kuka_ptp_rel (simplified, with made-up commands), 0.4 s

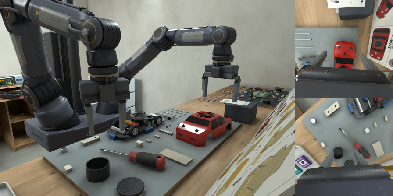R joints -5 29 0 83 -21 71 40, 514 -224 116, 0 1 -100, 46 89 1, 65. L joints 1 48 14 48 -30 88 -86, 622 228 132, 0 0 -100, 99 -10 0, 110. Torso joints 404. Base. Camera 881 -495 298, -64 74 -23, 76 65 -1

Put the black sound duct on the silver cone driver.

R: PTP_REL {A1 6.19, A2 2.49, A3 0.25, A4 -2.32, A5 -0.51, A6 -2.23, A7 -14.53}
